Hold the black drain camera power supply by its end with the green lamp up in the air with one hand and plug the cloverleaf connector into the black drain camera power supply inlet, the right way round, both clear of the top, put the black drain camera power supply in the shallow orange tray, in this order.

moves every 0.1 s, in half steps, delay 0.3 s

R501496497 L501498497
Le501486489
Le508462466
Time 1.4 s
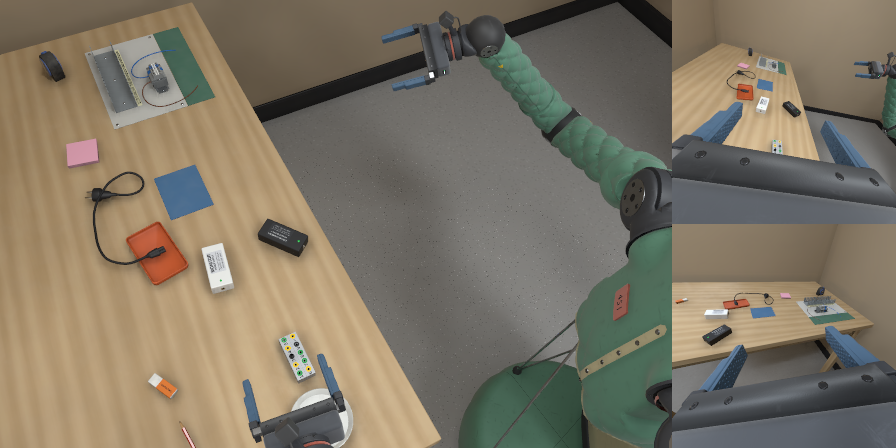C557 R539731507405531493482467593110e673807531 L489727327469524592594494533110e571799211

L503496497e512444452
Le513438449
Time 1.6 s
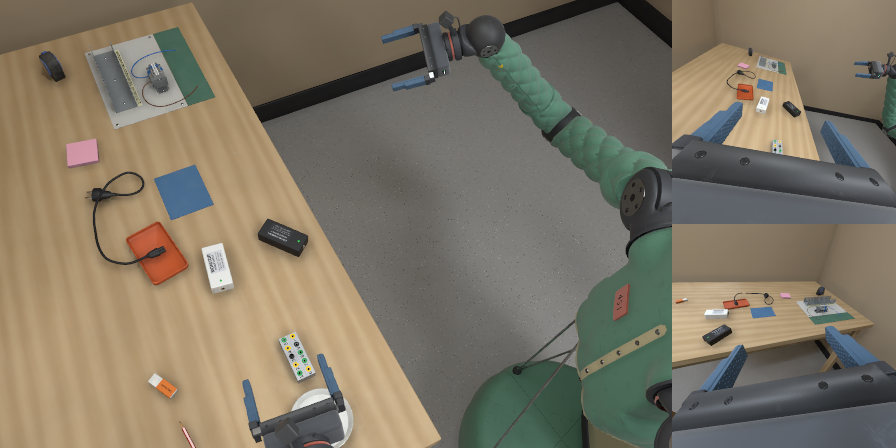C557 R539731507405531493482468593110e673807531 L489727327470524592594494533110e571799211

Le513436451
Le512440460
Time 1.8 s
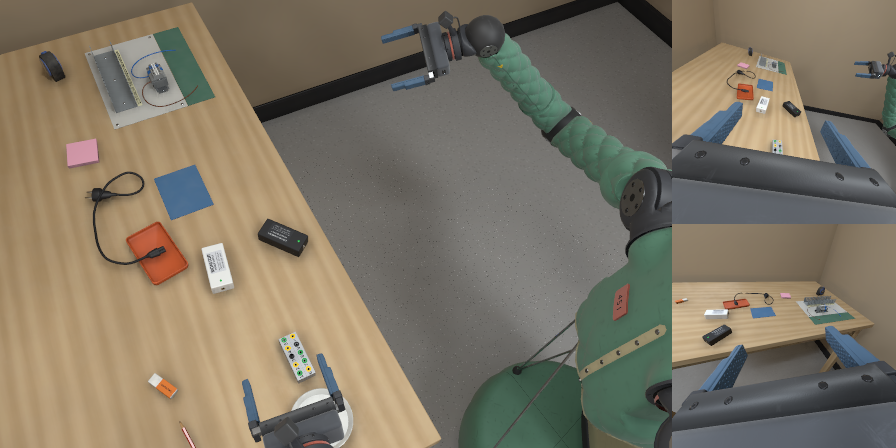C557 R539731507405531493482468593110e673807531 L489727327469525592594494533110e572795207

Le512440465
R504498499 Le512444467
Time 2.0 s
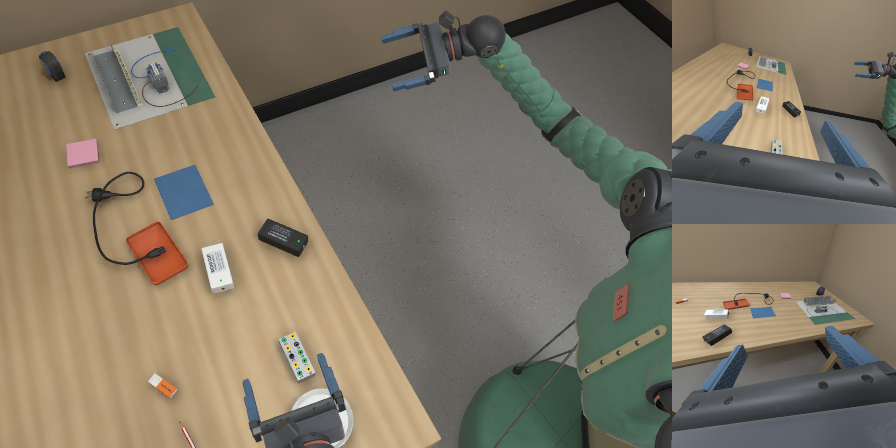C557 R539731507405531493482468593110e673807531 L489727327469525592594494533110e573788201

R504498499 Le510444472
Le508444474
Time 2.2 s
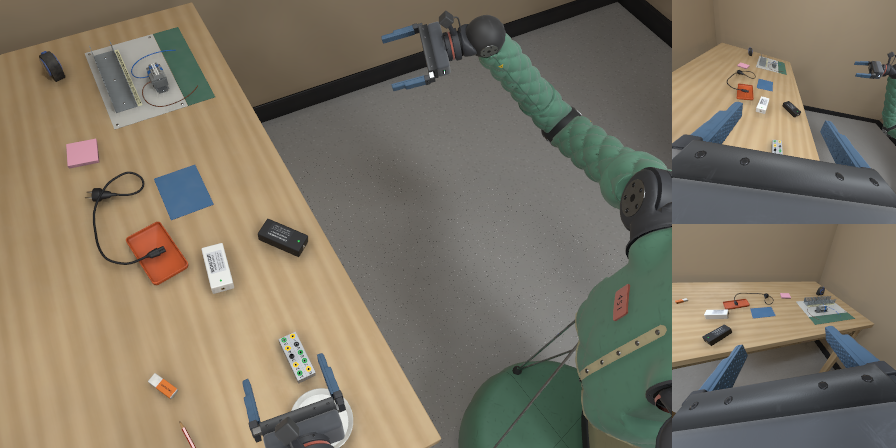C557 R539731507405531493482468593110e673807531 L489727327469525592594494533110e575782197

Le506458481
hold
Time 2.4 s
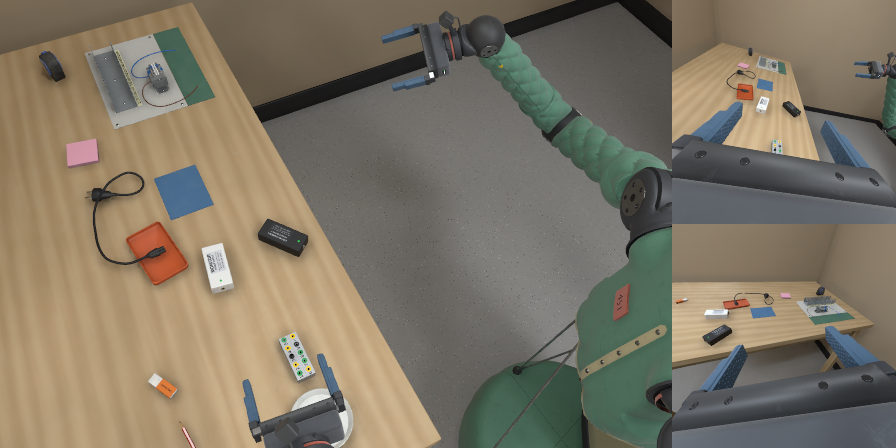C557 R539731507405531493482468593110e673807531 L489727327469524592594494533110e577775193

hold
L503500503
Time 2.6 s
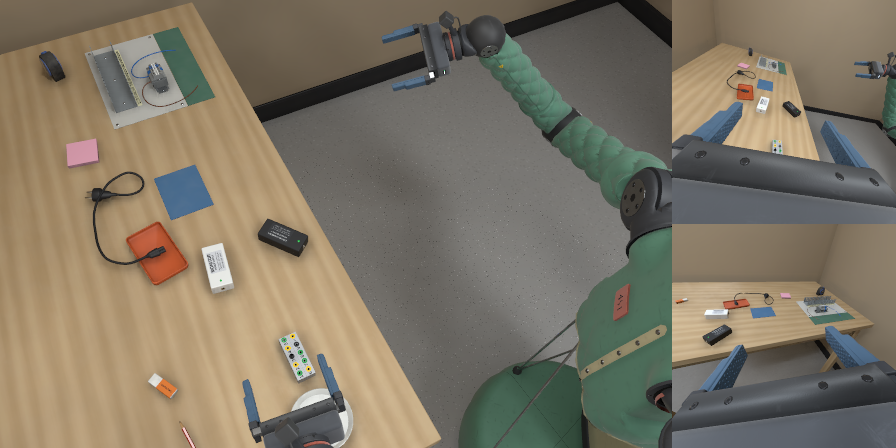C557 R539731507405531493482467593110e673807531 L489727327469524592594494533110e578769189

L504512524496502495500
L507526548490504489495
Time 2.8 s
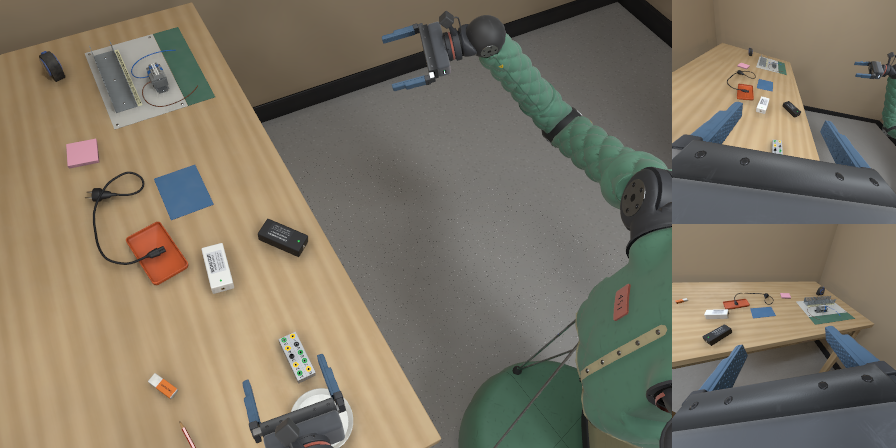C557 R539731507405531493482468593110e673807531 L489727327469524592594494533110e579766188

L507540573482502483500
L510548587478500478492
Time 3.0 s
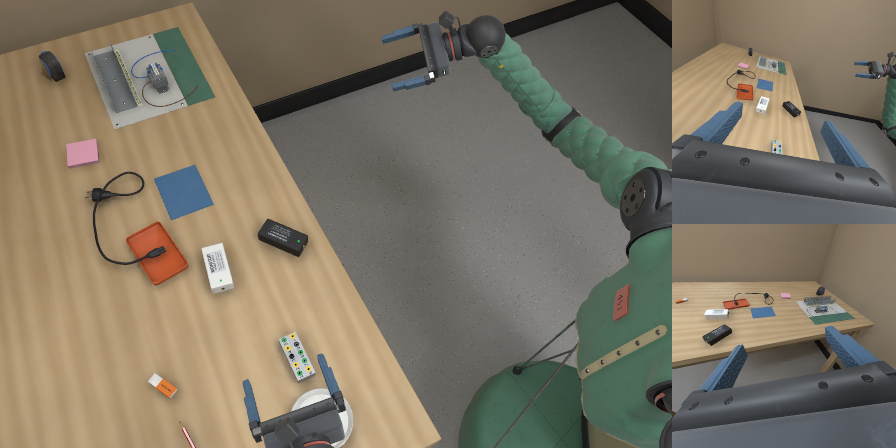C557 R539731507405531493482468593110e673807531 L489728328470525592594493533110e579766188

L510552594476498478500
L510552594474496479500
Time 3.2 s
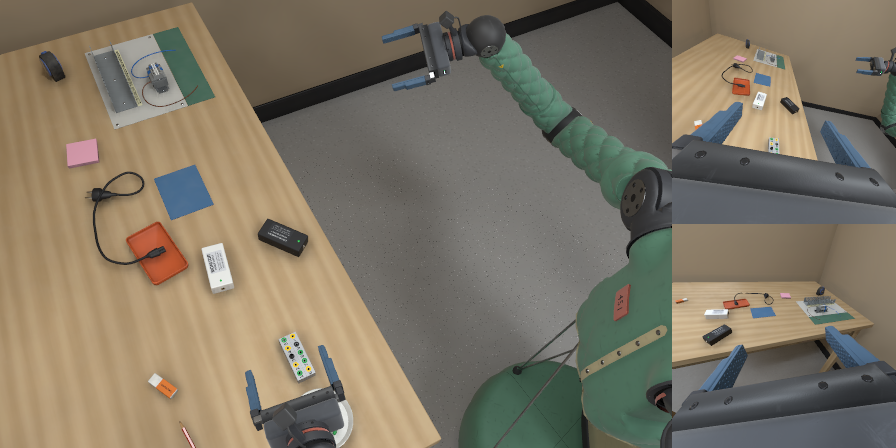C557 R539731507405531493482467593110e673807531 L490731334472530591594490532105e575767191

L509552592475492481500
L507552592474488483495e426480577
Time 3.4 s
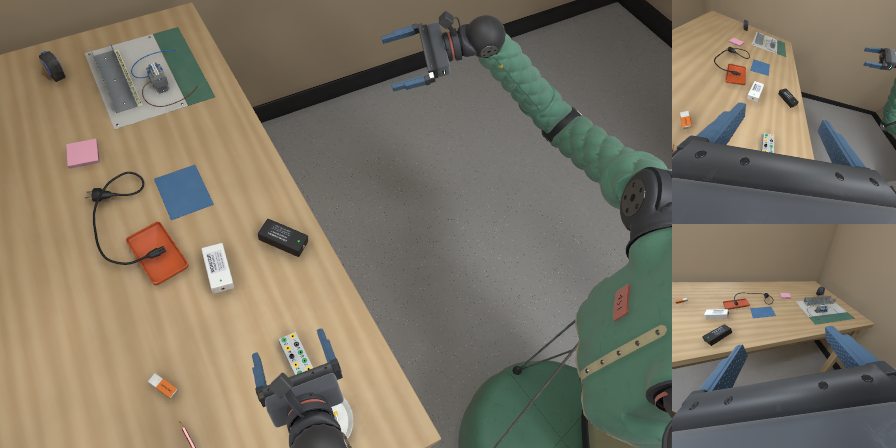C557 R539731507405531493482468593110e673807531 L490737343475540588593485533102e568766196

L507552590475484487500e429484584
L504548589475480489497e431484590
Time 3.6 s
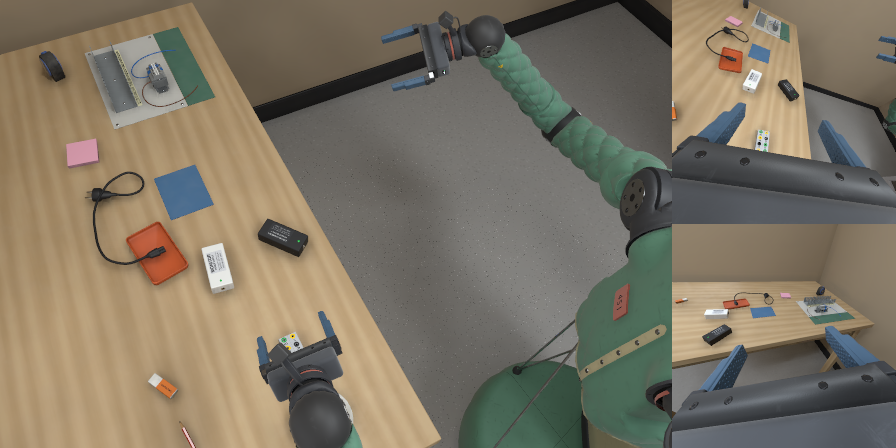C557 R539731507405531493482468593110e673807531 L491742353477549584591481536102e561765203

L505550591479478492500
L505550591479476494497
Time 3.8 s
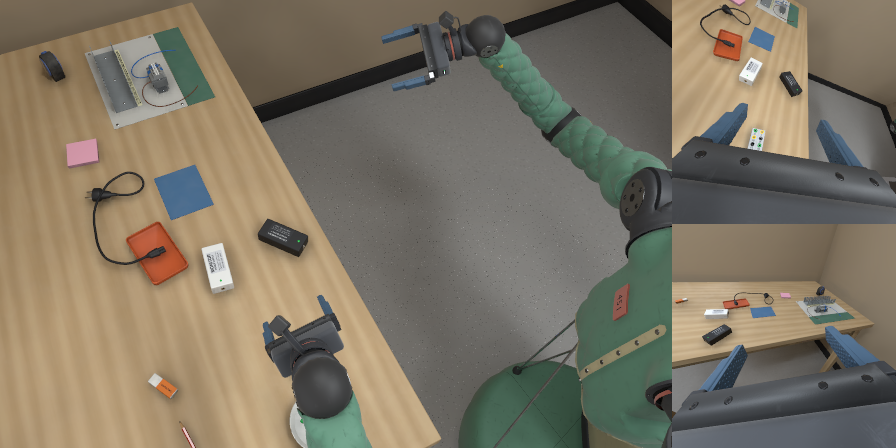C557 R539731507405531493482468593110e673807531 L491748363476558578589480542097e554763211

L505550591480474498500
L504546589481472500497
